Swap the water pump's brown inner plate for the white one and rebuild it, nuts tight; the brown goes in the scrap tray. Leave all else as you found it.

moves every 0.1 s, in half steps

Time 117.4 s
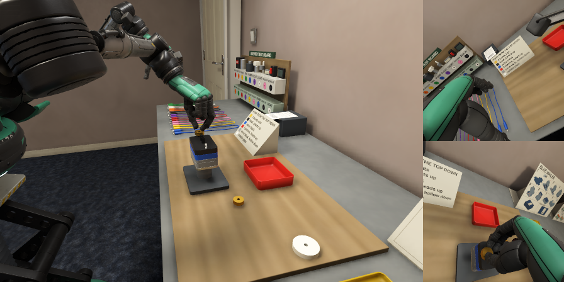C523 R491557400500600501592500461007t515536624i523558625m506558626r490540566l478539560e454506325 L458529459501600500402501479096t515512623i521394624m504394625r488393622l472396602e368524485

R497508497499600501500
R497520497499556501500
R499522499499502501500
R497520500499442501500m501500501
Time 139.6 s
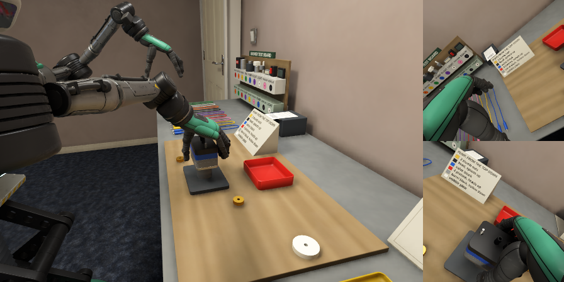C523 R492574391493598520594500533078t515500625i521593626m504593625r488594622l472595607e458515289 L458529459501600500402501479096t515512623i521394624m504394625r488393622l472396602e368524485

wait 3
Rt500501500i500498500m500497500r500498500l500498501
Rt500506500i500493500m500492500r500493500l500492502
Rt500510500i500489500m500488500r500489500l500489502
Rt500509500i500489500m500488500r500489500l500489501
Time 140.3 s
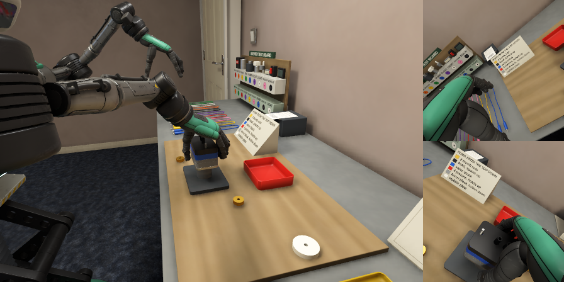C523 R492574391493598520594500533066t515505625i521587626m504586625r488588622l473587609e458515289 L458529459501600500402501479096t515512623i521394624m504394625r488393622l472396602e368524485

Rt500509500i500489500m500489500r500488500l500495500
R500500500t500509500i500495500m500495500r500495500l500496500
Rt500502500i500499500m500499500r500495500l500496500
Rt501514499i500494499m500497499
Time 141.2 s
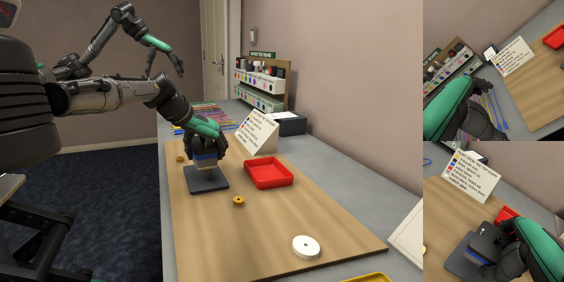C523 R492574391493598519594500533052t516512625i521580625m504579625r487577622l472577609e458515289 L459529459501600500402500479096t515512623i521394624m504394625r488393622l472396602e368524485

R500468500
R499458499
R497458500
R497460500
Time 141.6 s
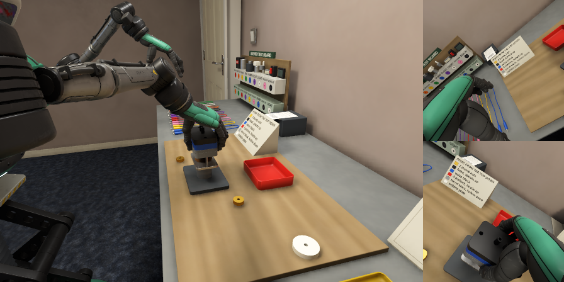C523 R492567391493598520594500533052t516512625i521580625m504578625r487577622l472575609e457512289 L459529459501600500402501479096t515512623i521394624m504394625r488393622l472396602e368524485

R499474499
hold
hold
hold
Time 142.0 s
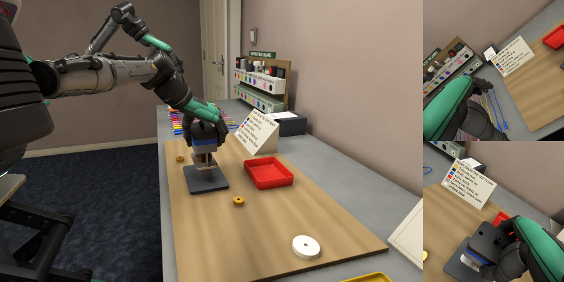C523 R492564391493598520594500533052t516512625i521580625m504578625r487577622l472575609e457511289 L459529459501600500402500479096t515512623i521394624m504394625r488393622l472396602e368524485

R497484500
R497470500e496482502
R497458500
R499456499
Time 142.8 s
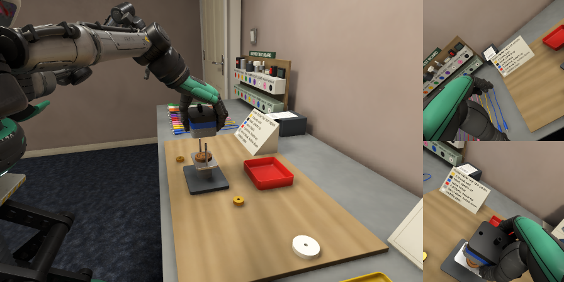C523 R492552386493598520594500533052t516512625i521579625m504578625r487577622l473575609e455507285 L459529459501600500402500479096t515512623i521394624m504394625r488393622l472396602e367524485

R499492417e475502422
R499510405e468510418
R499532408e466524419
R499546414e465530426
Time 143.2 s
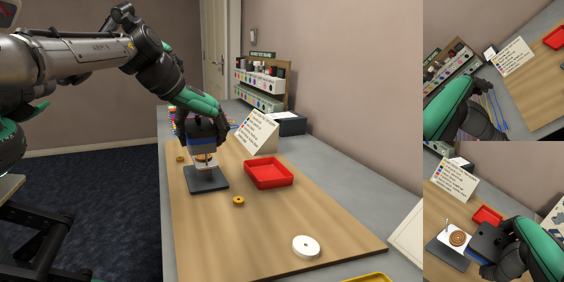C523 R492556367493598520594500533052t516512625i521579625m504578625r487577622l473575609e449509268 L459529459501600500402501479096t515512623i521394624m504394625r488393622l472396602e368524485

R498562426
R498574438
R500584453t499530494m501490498l500499500
R500588465497498500500
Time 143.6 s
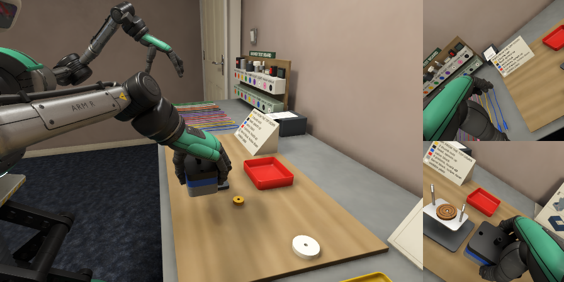C523 R492570356493598520594500533052t516512625i521579625m504578625r487577622l473575609e443517257 L458529459501600500402501479096t515512623i521394624m504394625r488393622l472396602e368524485

R499584477
R498574487e497522492
R498556496e501514499
R500540500e503510500
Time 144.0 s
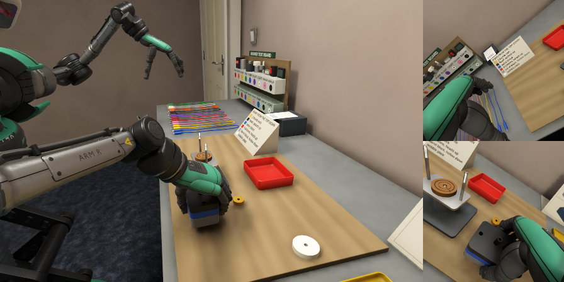C523 R492587353493598519594500534052t515512625i521579625m504578625r487577622l473576609e442523256 L459529459501600500402501479096t515512623i521394624m504394625r488393622l472396602e368524485

R500528500e504510504
R500518500e501506501
R499510499e500504500
R499504499500500500500e500500500
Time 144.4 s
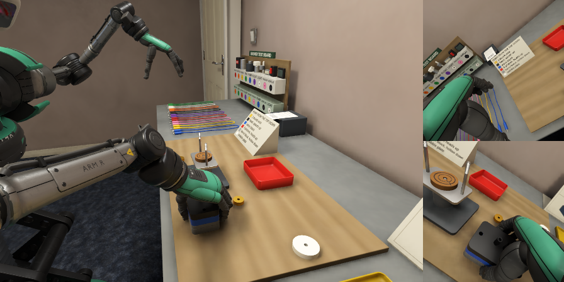C523 R492590353494598519594499534052t515511625i521579625m504578625r487577622l473575609e443524256 L458529459501600500402501479096t515512623i521394624m504394625r488393622l472396602e368524485

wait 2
R499504499t499523497i499488499m500493499r501497500
Rt500508500i500496500m500498500r500499500l500499500
Rt500499500i500501500m500501500r500501500l500501500
Rt500499500r500502500l500502500
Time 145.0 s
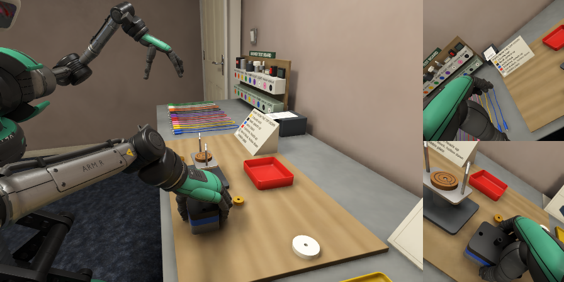C523 R492590353494598519594499534054t515509625i521580625m504578625r488577622l472575609e443524256 L458529459501600500402501479096t515512623i521394624m504394625r488393622l472396602e368524485

Rt500499500i500502500m500502500r500503500l500503500
Rt500499500i500503500m500503500r500503500l500503500
R500502500t500496500i500506500m500508501r500509500l500507500
R500500500t500491499i500511500m500515500r500516500l500515498
R500490500t500493499i500509500m500517500r500518499l500514498
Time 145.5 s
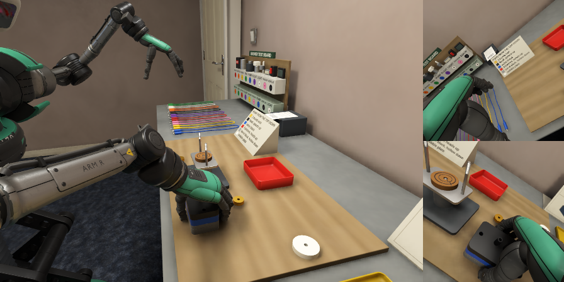C523 R492590353494598519594499534066t515505625i521587625m504585625r488586622l472585609e443524256 L458529459501600500402501479096t515512623i521394624m504394625r488393622l472396602e368524485

R499478499m500515500r500509499
R499462499m500504500r500501500
R499452499t500501500m500497500r500497501
R500454500m500495500
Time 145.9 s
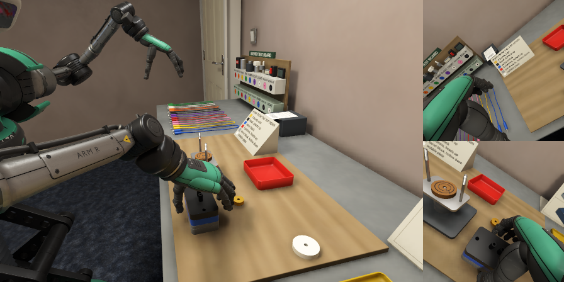C523 R492583352493598519594500534079t515501624i521592625m504596625r488594621l472594607e442522255 L458529459501600500402501479096t515512623i521394624m504394625r488393622l472396602e368524485

R499466501m500496500
R500482500
R500494500
hold
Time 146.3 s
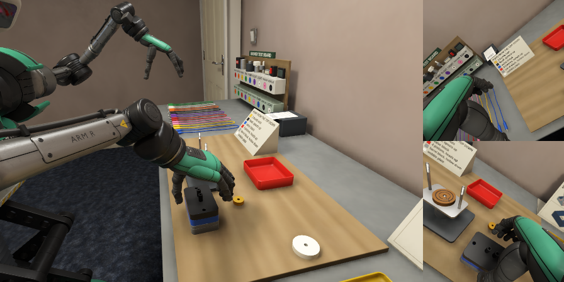C523 R492579353493598519594500534076t515501624i521592625m504593625r488593622l472594607e442521255 L458529459501600500402501479096t515512623i521394624m504394625r488393622l472396602e368524485

hold
R499490518499500499500t500507500i500495500m500495500r500496500l500494502
R500478541496502499500e528480537
R499464568491504497500i500495500m500495500r500496500e543466562
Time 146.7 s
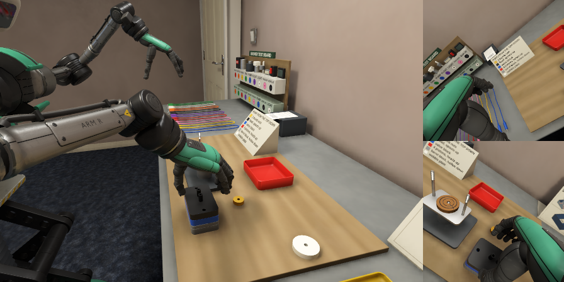C523 R492576358494598517594500533066t515507624i521588625m504588625r488590622l472589609e444519258 L458529459501600500402501479096t515512623i521394624m504394625r488393622l472396602e368524485

R498456586489506495500t500504500i500498500m500499500r500496500e551462586
R497452596486506495500t500513500i500494500m500497500e550462602
R497448599486506495500t500500501i500498500m500498500e542460611
R499448598487506496500t500497500e530458614
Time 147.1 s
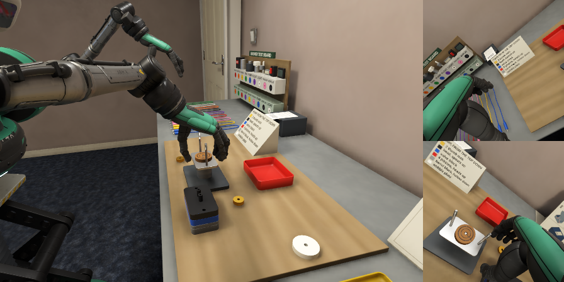C523 R492567375497600508596500530055t515515624i521584625m504586625r488587622l472588609e454511279 L459529459501600500402501479096t515512623i521394624m504394625r488393622l472396602e368524485

R497452593487506496500
R498462575489506498500i500501500
R499472554494504497500
R499484527497502497500
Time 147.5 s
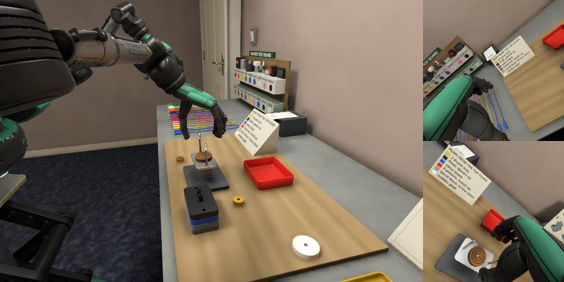C523 R492559391500600500597500526062t515508624i521585625m504585625r488586622l472588609e457506298 L458529459501600500402501479096t515512623i521394624m504394625r488393622l472396602e368525485

hold
hold
hold
R501522499
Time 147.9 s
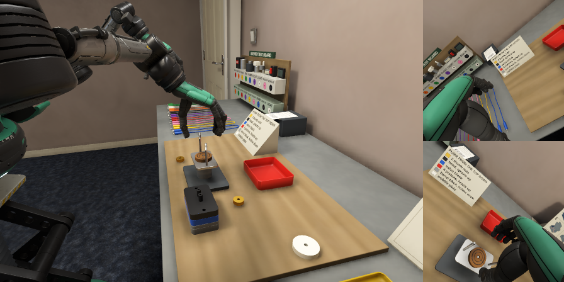C523 R492559392500600500597500526062t515508624i521585625m504585625r488586622l472588609e457505300 L458529459501600500402501479096t515512623i521394624m504394625r488393622l472396602e368525485

R501544499
R501562499
R501564499e506522500
R501552499e504518501
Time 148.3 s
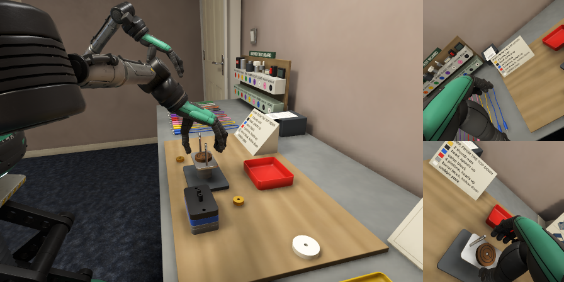C523 R492571391500600500597500526062t515508624i521585625m504585625r488586622l472588609e458510300 L459529459501600500402501479096t515512623i521394624m504394625r488393622l472396602e368525485

R499536499e503512503
R499518499
hold
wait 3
Rt500504500i500497500m500497500r500498500l500498500
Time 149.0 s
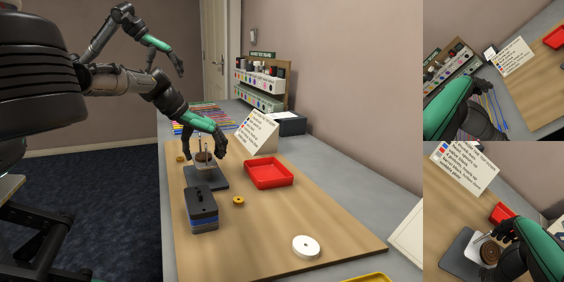C523 R492575391500600500597500526062t515508624i521585625m504585625r488586622l472588609e459511300 L458529459501600500402501479096t515512623i521394624m504394625r488393622l472396602e368525485

Rt500510500i500492500m500492500r500492500l500492500
Rt500513500i500488500m500488500r500488500l500489500
Rt500512500i500488500m500488500r500488500l500489500
Rt500502500i500499500m499500500r500494500l500495500
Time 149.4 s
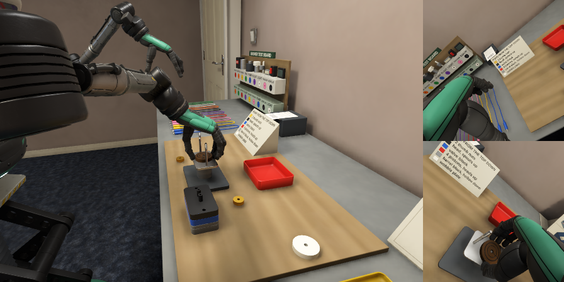C523 R492575391500600500597500526041t515519624i521575626m504574625r488575622l472577609e459511300 L458529459501600500402501479096t515512623i521394624m504394625r488393622l472396602e368525485

R500500500t500506499i500498499m500502500r500497500l500497500
Rt501513498i500495499m500500499
Rt501515497i500493499m500497499
Rt501517497i500492499m500495499
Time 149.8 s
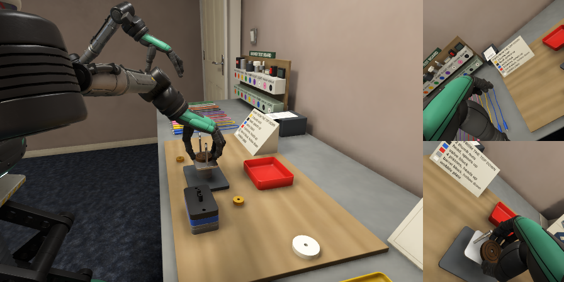C523 R492575391500600500597500526039t515520624i521574625m504575625r488573622l472574609e459511300 L458529459501600500402501479096t515512623i521394624m504394625r488393622l472396602e368525485

Ri500491498m500495499r500496500l500497500
Ri499490498m500495499
Rt501516496m500494499l500497500
R500498500t501514498i499492499m500495500l500498500
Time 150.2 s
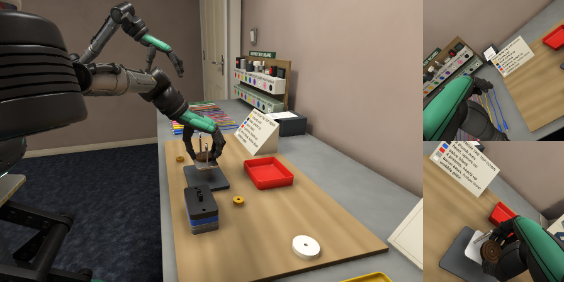C523 R492575391500600500597500526037t515522624i521573625m504574625r488569622l472571609e459511300 L458529459501600500402501479096t515512623i521394624m504394625r488393622l472396602e368525485

R500496500t501511498i500493499m500496500
R500494500
Rt500511498
R500494500
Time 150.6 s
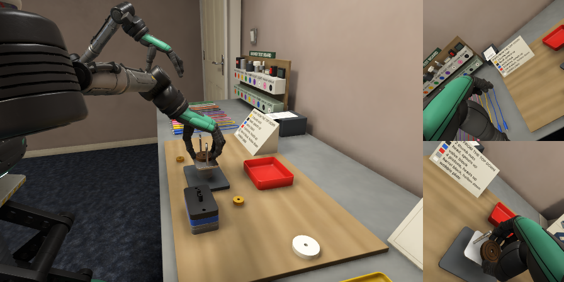C523 R492574391500600500597500526038t515521624i521573625m504574626r488569622l472570610e459511300 L458529459501600500402501479096t515512623i521394624m504394625r488393622l472396602e368525485

R500484500
R500470500
R500452500
R499440499
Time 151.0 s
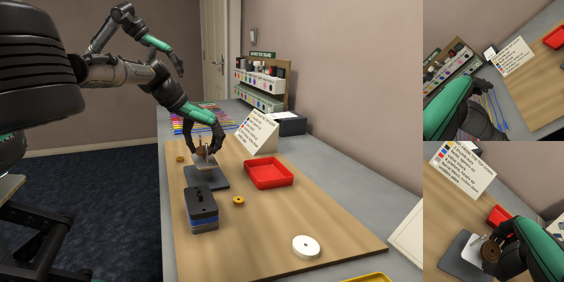C523 R492568391500600500597500526037t515521624i521573625m504574626r488569622l472570610e458509300 L459529459501600500402501479096t515512623i521394624m504394625r488393622l472396602e368525485

R501438499e493474499
R510452501500502500500e493476502
R534480502500508500500
R558510502500512500500
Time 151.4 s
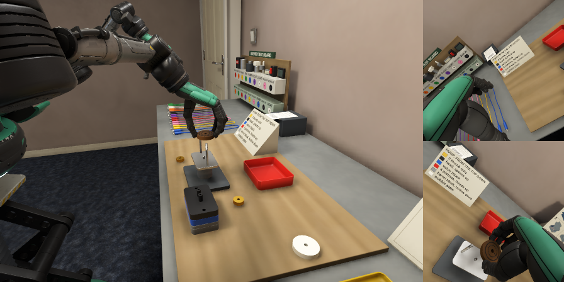C523 R495559391501600500597499523037t515521624i521573625m504574626r488569622l472570610e457505301 L458529459501600500402501479096t515512623i521394624m504394625r488393622l472396602e368525485

R578534502500516500500
R589544502500518500500t501512498
R593548503500520500500t502514497i499492498m501495498e504530548
R593550503500520500500t502516496i499491498
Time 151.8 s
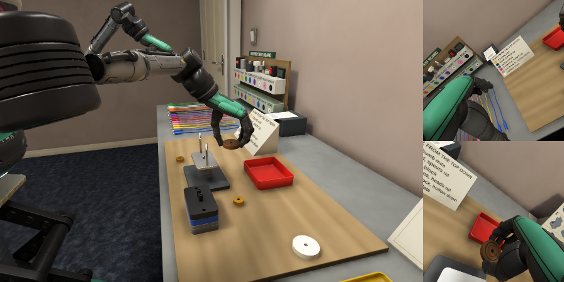C523 R513567392499600500599501511037t515521624i521573625m504574625r488569622l472570610e459512309 L459529459501600500402501479096t515512623i521394624m504394625r488393622l472396602e368525485

R591548503501520499500t502517496i499490498
R586546502501518499500
R571536501500516497500t501516497m500494499
R551526501500512497500
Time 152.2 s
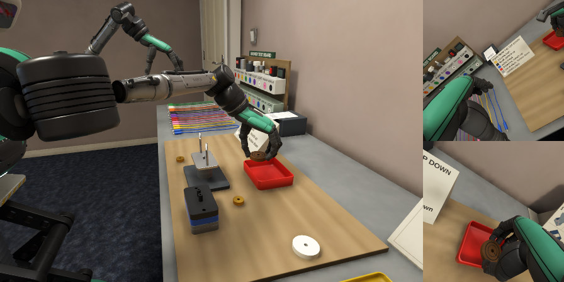C523 R531576393499600500600501498037t515522624i521573625m504574625r488569622l472570610e458520322 L459529459501600500402501479096t515512623i521394624m504394625r488393622l472396602e368524485

R526512502
R508504500
Rt501513497i500491499m500495499
Rt501510498i500493499m500496499
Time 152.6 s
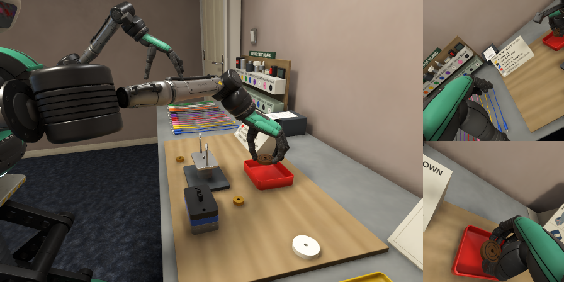C523 R534578393500600500600500496037t515522624i521573625m504574625r488569622l472570610e457522326 L458529459501600500402501479096t515512623i521394624m504394625r488393622l472396602e368524485

R500500500
R504514501
R507530498m501496499
R504542498
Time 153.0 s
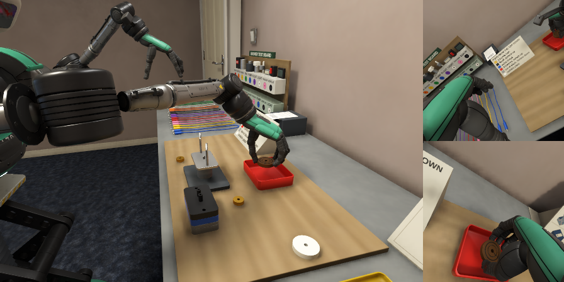C523 R535580393500600500600500496037t516521624i521573625m504574625r488569622l472570610e457524326 L458529459501600500402501479096t515512623i521394624m504394625r488393622l472396602e368524485

R501544499
R499536501
R500526500
R500512500
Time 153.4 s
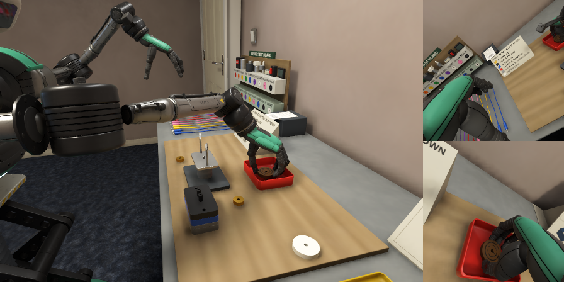C523 R535589393500600500600500496038t516521624i521573625m504574625r488569622l472570610e457528327 L458529459501600500402501479096t515512623i521394624m504394625r488393622l472396602e368524485

R500504500
hold
hold
Rt500506499i500496499m500498499
R500498500t500499500i500499500m500499500
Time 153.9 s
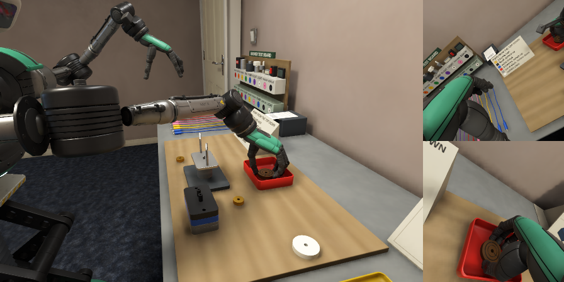C523 R535589393500600500600500496038t515521624i521573625m504575625r488569622l472570610e457529328 L458529459501600500402501479096t515512623i521394624m504394625r488393622l472396602e368524485

R500500500i500501500m500501500r500501500l500501500
Rt500498500i500502500m500502500r500502500l500502500
Ri500503500m500503500r500503500l500503500
R500496500t500497500i500503500m500503500r500504500l500504500e500492503
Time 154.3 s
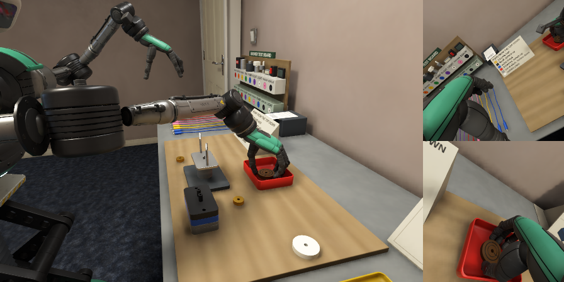C523 R535590393500600500600500495042t515519624i521576625m504576625r488571622l472573610e457529328 L458529459501600500402501479096t515512623i521394624m504394625r488393622l472396602e368524485

R500488500t500495500i500503500m500505500r500504500l500504500
R500476500t500496500
R499468499t500497500m500502500r500502500l500503500
R499470499t500499500m500498500r500506500l500506500
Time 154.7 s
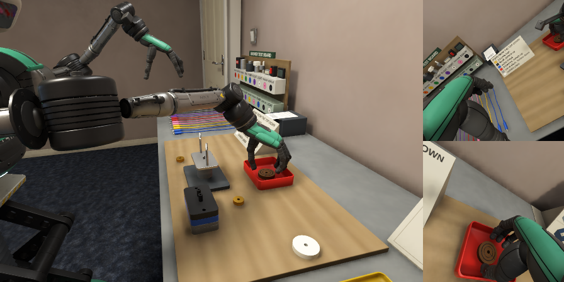C523 R535586393500600500600500495050t515515624i521578625m504581625r488574622l472576610e457526327 L458529459501600500402501479096t515512623i521394624m504394625r488393622l472396602e368524485

R499480499r500505500l500505500
R500492500
Rt500501500
hold
R499498499t500498500i500503500m500503500r500503500l500503500
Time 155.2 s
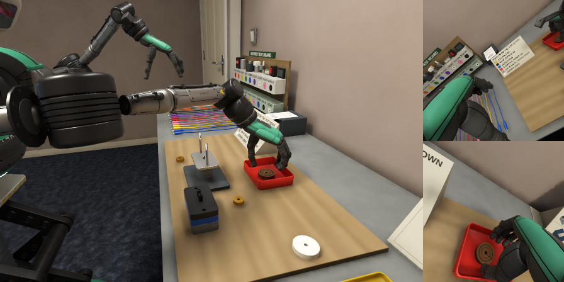C523 R535583393500600500600500495048t515515624i521578625m504578625r488579622l472581610e457525327 L458529459501600500402501479096t515512623i521394624m504394625r488393622l472396602e368524485

R500486486t500493500i500507500m500507500r500507500l501504500
R502476469500496500500
R507478438500492500500l500504500
R509488412500490500500e517478403
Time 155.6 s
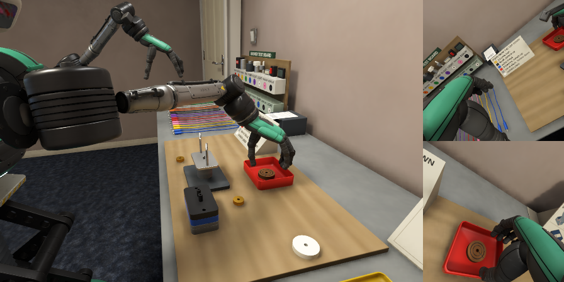C523 R536580386500600500600500498061t515509624i522585625m504585625r488586622l473586610e459522318 L458529459501600500402501479096t515512623i521394624m504394625r488393622l472396602e368524485

R510496396500488500500e511482392
R508502395499488501500e501492394
R508508395499488501500e494500398
R510510394500488500500e489500404
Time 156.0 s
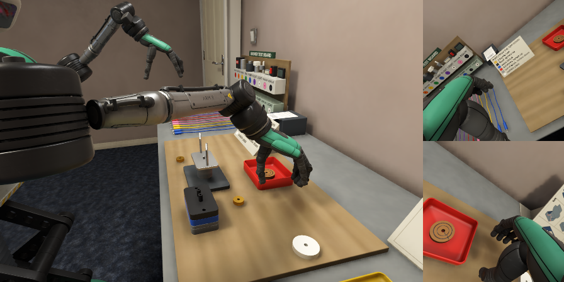C523 R537580365500600500600500507062t515508624i522585625m504585625r488586622l472588610e460520296 L458529459501600500402500479096t515512623i521394624m504394625r488393622l472396602e368524485

R510510394500488500500e483500410
R510508394500488500500e481502419
R507508397500488503500
R507506402500488503500
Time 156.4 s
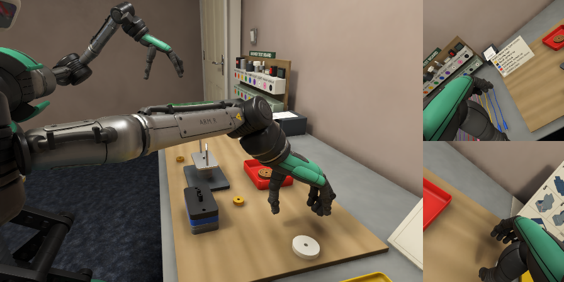C523 R539582343500600500599500516062t515508624i522585625m504585625r488586622l472588610e456521278 L458529459501600500402501479096t515512623i521394624m504394625r488393622l472396602e368524485

R506504421500490500500
R505502442500494500500
R502500472
R500500492
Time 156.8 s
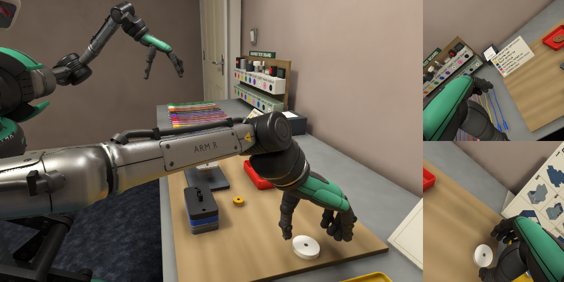C523 R540583330500600500598500521062t515508624i522585625m504585625r488586622l472588610e452522270 L458529459501600500402501479096t515512623i521394624m504394625r488393622l472396602e368524485

hold
hold
R499518501
R497536503500498500500
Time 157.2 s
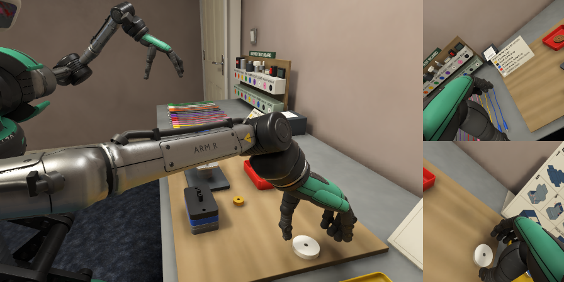C523 R540584330500600500598500521062t515508624i522585625m504585625r488586622l472588610e452523270 L458529459501600500402501479096t515512623i521394624m504394625r488393622l472396602e368524485

R497542503
R500532500e502504504
R500518500e502498504
hold
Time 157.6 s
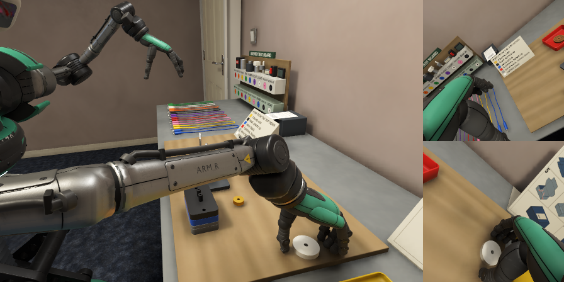C523 R540591330500600500598500521062t515508624i522585625m504585625r488586622l472588610e453524271 L459529459501600500402501479096t515512623i521394624m504394625r488393622l472396602e368524485

hold
hold
Rt500504500i499497500m500497500r500498500l500499500
Rt500510500i499492500m500492500r500492500l500493500
Rt500513500i500488500m500488500r500488500l500489500
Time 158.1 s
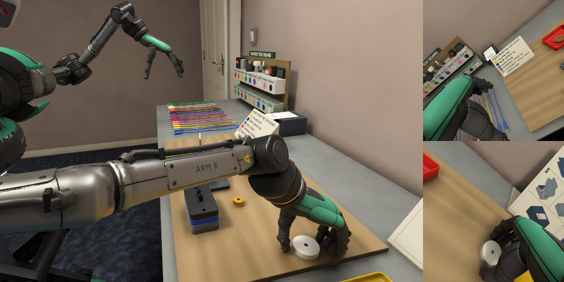C523 R540591330500600500598500521054t515511624i521580625m504581625r488581622l473583610e453524271 L458529459501600500402501479096t515512623i521394624m504394625r488393622l472396602e368524485

Rt500512500i500488500m500488500r500488500l500490499
Rt501510500i500495500m500495500r500495499l500492499
Rt501503500i500496500m500496500r500496499l500496500
Rm500499500r500495500l500495500
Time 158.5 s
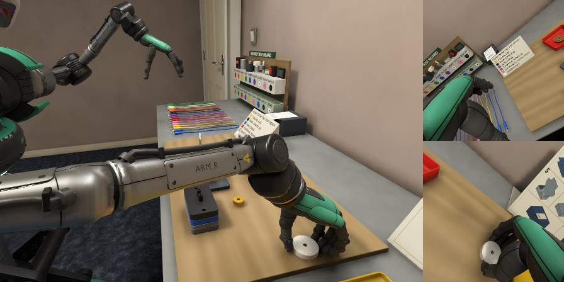C523 R540590330499600500598501521040t515517625i521572626m504573626r488572621l472573609e453524271 L458529459501600500402501479096t515512623i521394624m504394625r488393622l472396602e368524485

Rt501508498i500495499m500497499
Rt501516497i500493498m500496498
Rt501517497i500493498
R499502499t501517497i500491499m500493499r500497500l500497500
